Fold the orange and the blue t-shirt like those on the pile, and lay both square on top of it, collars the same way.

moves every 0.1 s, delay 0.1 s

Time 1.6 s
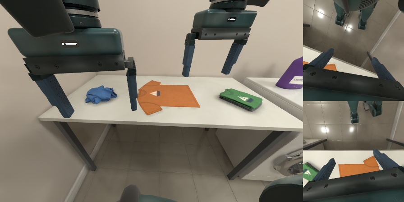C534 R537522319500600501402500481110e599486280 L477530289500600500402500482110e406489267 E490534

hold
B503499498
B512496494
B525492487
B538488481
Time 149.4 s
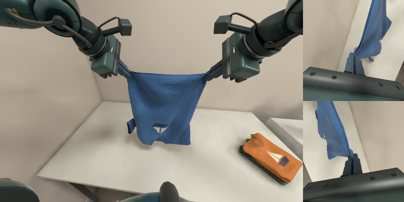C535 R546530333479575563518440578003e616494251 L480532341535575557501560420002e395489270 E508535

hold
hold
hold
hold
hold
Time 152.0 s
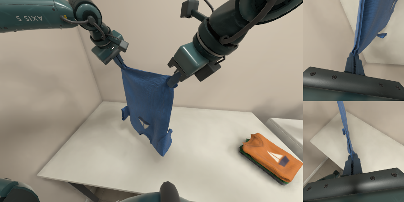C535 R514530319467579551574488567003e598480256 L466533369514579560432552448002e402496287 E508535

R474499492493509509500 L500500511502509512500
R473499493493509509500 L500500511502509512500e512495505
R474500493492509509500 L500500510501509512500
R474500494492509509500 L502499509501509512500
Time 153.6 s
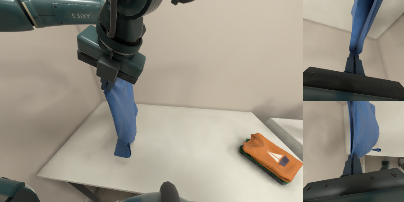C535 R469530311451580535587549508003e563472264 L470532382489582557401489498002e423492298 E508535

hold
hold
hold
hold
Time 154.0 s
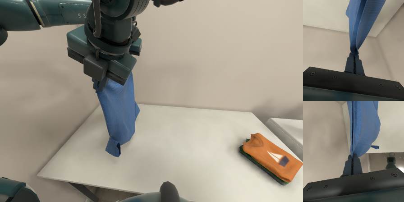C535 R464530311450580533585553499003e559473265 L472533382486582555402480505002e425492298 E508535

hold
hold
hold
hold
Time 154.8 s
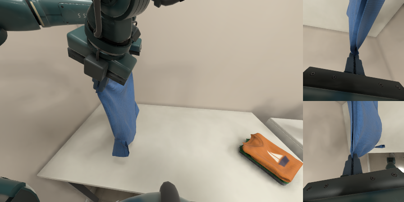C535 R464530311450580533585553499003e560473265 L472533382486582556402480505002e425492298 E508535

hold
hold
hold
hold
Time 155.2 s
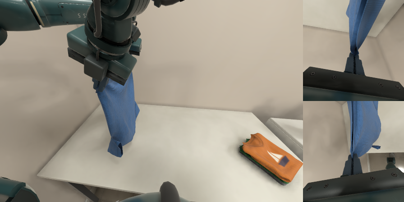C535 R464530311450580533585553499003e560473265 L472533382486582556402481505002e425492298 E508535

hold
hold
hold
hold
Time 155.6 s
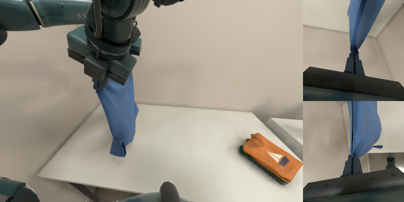C535 R464530311450580533585553499003e560473265 L472533382486582556402481505002e425492298 E508535

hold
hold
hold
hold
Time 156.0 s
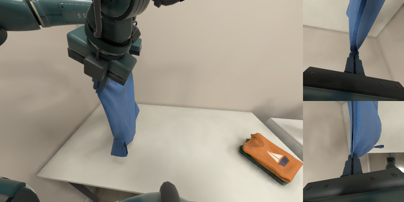C535 R464530311450580533585553499003e560473265 L472533382486582556402481505002e425492298 E508535

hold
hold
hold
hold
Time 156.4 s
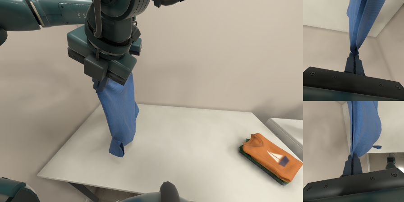C535 R464530311450580533585553499003e560473265 L472533382486582556402480505002e425492298 E508535

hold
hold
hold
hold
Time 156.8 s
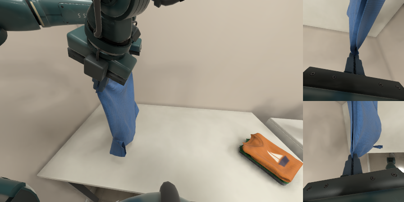C535 R464530311450580533585553499003e560473265 L472533382486582556402481505002e425492298 E508535

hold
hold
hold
R500502500e500503500 L500503500e501501499
R500509500e500510500 L500510500e501508499
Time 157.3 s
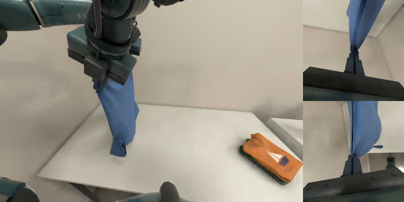C535 R464530311450580533585553499003e560473265 L472533382486582556402481505002e425492298 E508535

R500518500e500518500 L500518500e500517499
R500525500e500522500 L500524501e499523500
R500528500e499522501 L500527501e499524501
R500523500e500521500 L500524500e499521500
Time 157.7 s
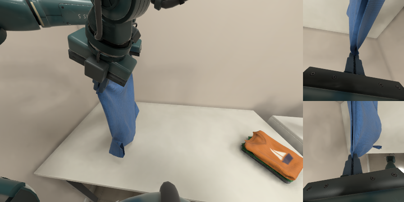C535 R464531311450580533585553499003e559473265 L471533382486582556402480505002e425492298 E508535

R500521500e500521500 L500521499e500520500
R500519500e500521500 L500519499e500521500
R500519500e501521500 L500518500e500521500
R500512500e501518499 L500512501e501517499
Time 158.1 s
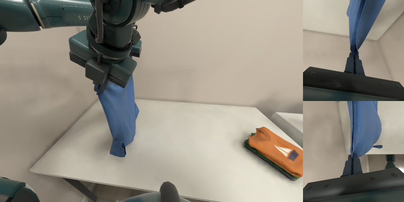C535 R464532312450580533585553500003e559473265 L471534382486582556402480505002e425492298 E508535

hold
hold
hold
hold
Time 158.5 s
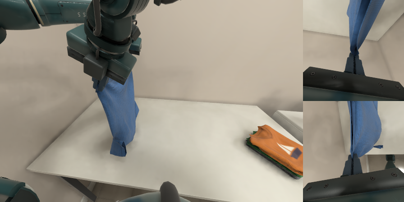C535 R464530311450580533585553499003e560473265 L472532382486582556402481505002e425492298 E508535

hold
hold
hold
R505505499499500500500 L505505499499501500500
R511509499498500500500 L510510499
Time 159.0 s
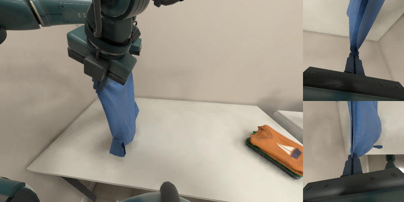C535 R464530311450580533585553499003e560473265 L472533382486582556402481505002e425492298 E508535

R515511499497500499500 L514512499498501499500
R515511498 L514511498
R514511498498500498500 L513511498498500498500
R513511498497500498500 L514511498498500499500
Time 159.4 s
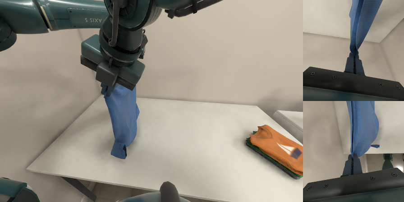C535 R468534311451581531585552498003e564473266 L476536382488583554402482506002e428493300 E508535

R514512498497500498500 L514511499498500499500
R514512499498500498500 L514511499498501499500
R514511498498500498500 L514511498498501498500
R514511498498500498500 L514511498
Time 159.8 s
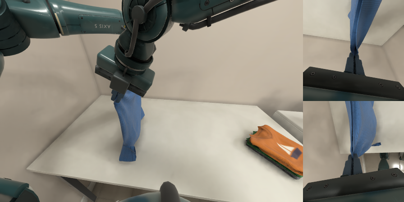C535 R475539310453584528587550497003e567474267 L482542381489585551402484507002e431495302 E508535

R515512498498500498500 L514511498499500499500
R514512498498500498500 L515512498498500499500
R514512498498500498500 L515512499498500498500
R515512498498500498500 L514512499498501498500
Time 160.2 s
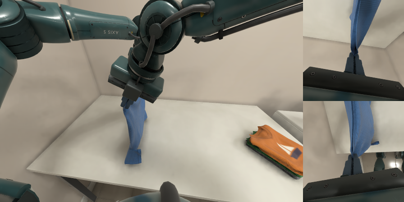C535 R481544310455586525588547495003e571475267 L489547380491587549401486507002e435497304 E508535

R515512498498500498500 L515512498
R515512498498500498500 L515511498499500499500
R515512498498500497500 L515511498499500499500
R515512498498500497500 L515512498498501498500
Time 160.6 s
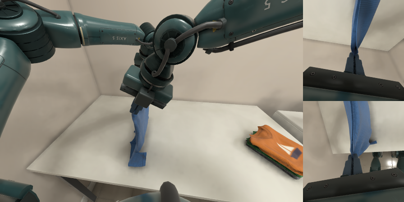C535 R486548309457587523589545494003e575476268 L494551380493588548401488508002e439499306 E508535

R515512498498500498500 L516512498
R516513498498500498500 L516513498499500499500
R516512498498500497500 L516513498499500499500e512504502
R516512498498500497500 L515512499499500498500e512504502
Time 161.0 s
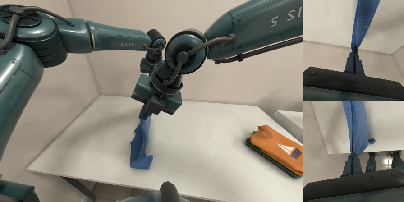C535 R493554308460589521591542493003e579478268 L501556379495589546401490509002e444502308 E508535

R516513497498500497500 L515512498499501498500
R516513498498500498500 L516513498499501499500
R516513498498500497500 L517513498499500499500
R517513498498500497500 L517513498499500498500
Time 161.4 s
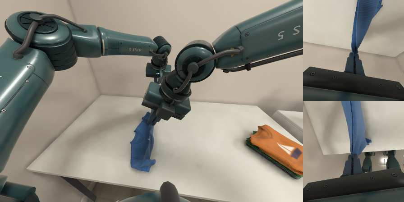C535 R500559308464591518592538493003e582479269 L507561378497590544401492510002e448504309 E508535

R517513497498500497500 L516513498499501498500
R516513497498500497500 L517512498499501498500
R516513498498500497500 L517513498
R517513498498500497500 L517513498499500499500
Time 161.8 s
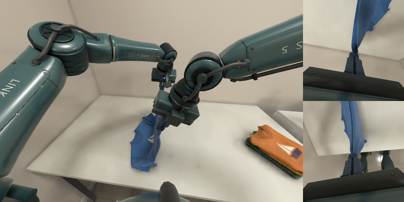C535 R508565307468594515594533492003e586480269 L515568377500590543401495510002e454508311 E508535

R518513497499500497500 L517513498499500499500
R518514497499500497500 L518513498499501498500
R517513498498500497500 L517513498
R517514498498500497500 L517514498500500498500
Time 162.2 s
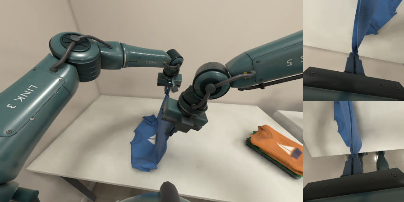C535 R514570306471595514595530491003e589482269 L522573376501591541401497510002e459512312 E508535

R518514497498500496500 L518514498500500498500
R517513497 L517513498
R511508499499500498500 L511507499
hold
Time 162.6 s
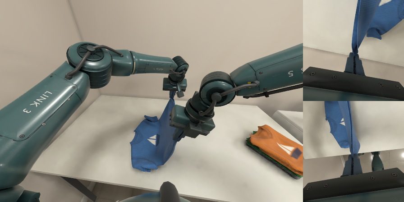C535 R522576305476596511596525490003e591484269 L530579375504591541401499511002e465516312 E508535

hold
L499500500
hold
L500500500499500500500
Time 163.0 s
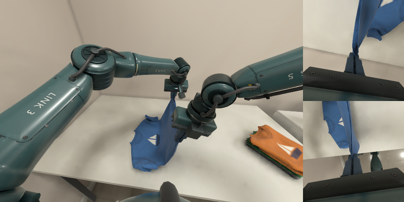C535 R523577305477597511597524490003e592484269 L531580375504591541401499511002e466517312 E508535

hold
hold
hold
hold
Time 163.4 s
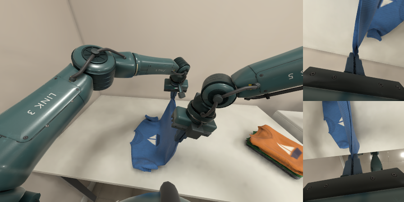C535 R523577305477597511597524490003e592484269 L531580375504591540401500511002e466517312 E508535

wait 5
R499500500 L499500500 B500499500
R498500500 L498500501 B500498500
R496500500 L497500501 B500497500
R495500501 L495500501 B500496500
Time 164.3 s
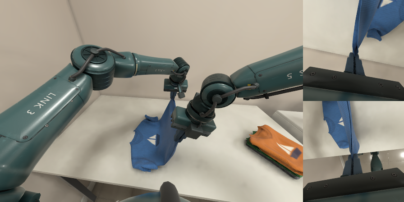C535 R523577305477597511597524490003e591484269 L530580375504591540401499511002e466517312 E508535

R494500501 L494500501 B500494500
R494500501 L493499501 B500493500
R493500501 L493500501 B500492500
R492500501 L492500501 B500492500
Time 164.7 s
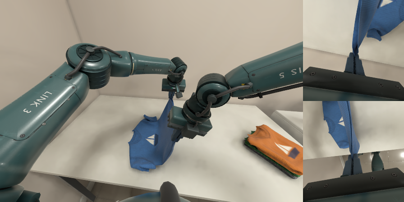C535 R520577306477597511597524490003e589483271 L528580376504591540401499511002e463516312 E508535

R491500501 L491500501 B500491500
R490500501 L489500501 B500490500
R489500502 L489500501 B500489500
R488500502 L488500502 B500488500
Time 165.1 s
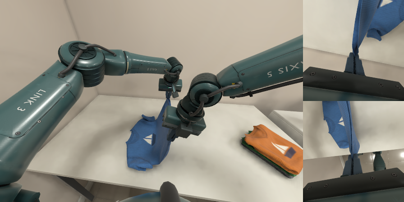C535 R516577306477597511597524490003e585483272 L523580376504591540401499511002e459515313 E508535

R487500502 L487500502 B500487500
R487499502 L487500502 B500486500
R486499502 L486500502e488494499 B500486500
R486500502 L486500502 B500485500
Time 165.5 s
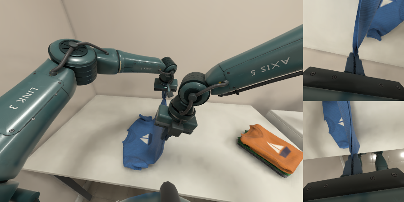C535 R511577307477597510597524490003e581483274 L519580377504591540401499511002e455514313 E508535

R484500502501500500500 L485500502 B500485500
R484500502 L484500502 B500484500
R484500503 L484500502 B500484500
R483500503 L483500502 B500483500
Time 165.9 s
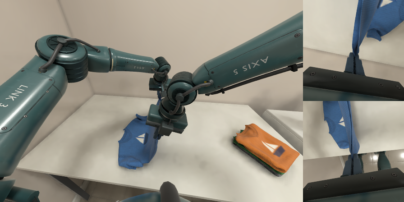C535 R504577307477597511597524491003e574482276 L511580378504591540401499511002e449512313 E508535

R483500502 L484500502 B500483500
R482500502 L482500503 B500482500
R483500502 L482500502 B500482500
R483500503 L483500502 B500483500
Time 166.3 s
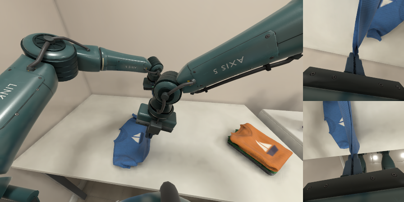C535 R497577308477597511597524491003e568483279 L505580379504591540401499511002e443512313 E508535

R483500503 L483500502 B500483500
R483500502 L482500503 B500483500
R483500502 L482500503 B500482500
R483500503 L483500502 B500482500
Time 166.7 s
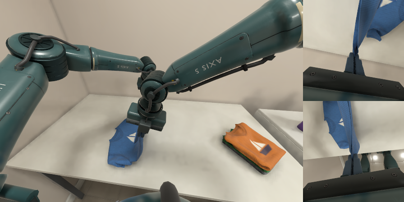C535 R490577309477597511597524491003e562484281 L498580380504591540401499511002e437511312 E508535

R483500503 L484500502 B500483500
R483499503 L484500502 B500484500
R484500502 L483500503 B500484500
R484500502 L484500502 B500484500
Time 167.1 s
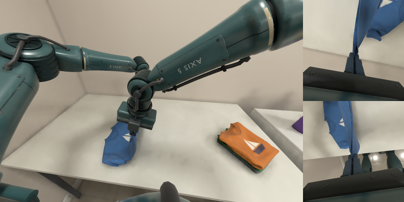C535 R483577310477597511597524490003e556486282 L490580380504591540401499511002e431511312 E508535

R485500502 L485500502e489497496 B500484500
R485500502 L486500502 B500485500
R486500502 L486500502 B500486500
R487500502 L487500502500500499500 B500487500
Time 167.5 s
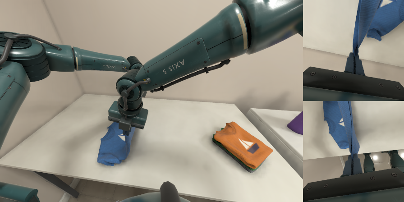C535 R476577311477597511597524490003e550487283 L484580381504591540401499511002e426511310 E508535

R487500502 L487500502 B500487500
R488500502 L488500501 B500488500
R489500501 L490500501 B500489500
R490500501 L490500502 B500490500
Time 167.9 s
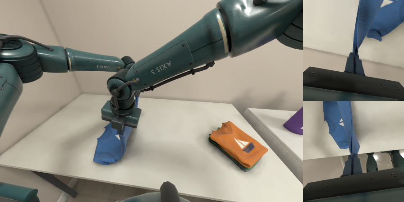C535 R470577312477597511597524490003e545489284 L478580382504591540401500511002e421511309 E508535

R491500501 L491500502 B500490500
R492499502 L492500501 B500491500
R493499501 L493500501 B500493500
R494500501 L494499501 B500494500
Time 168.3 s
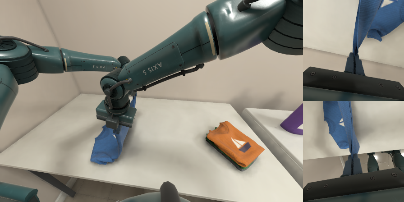C535 R466577312477597511597524490003e542490284 L474580382504591540401500511002e419512308 E508535

R494501501 L494500501 B500495500
R496500500 L496500500 B500496500
R497500500 L497500500 B500497500
B500497500
